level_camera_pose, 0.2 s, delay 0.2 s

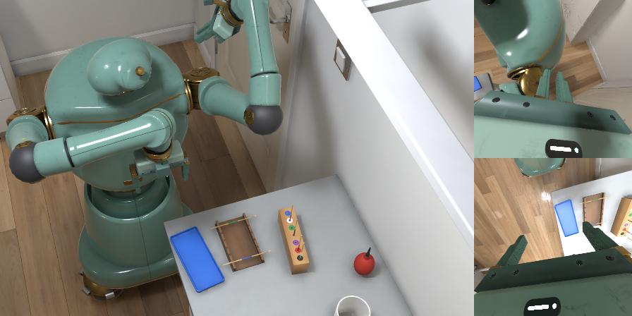R -153 1362 950, 0 100 0, 94 0 33, 110. L -65 1232 1338, -64 75 18, 21 -5 98, 13. Camera 1649, 2 80 60, 100 -3 0
R462840488500600500594500533110 L484808584436575518521495598013

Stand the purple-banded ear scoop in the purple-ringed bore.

L479807562432573497489494599013
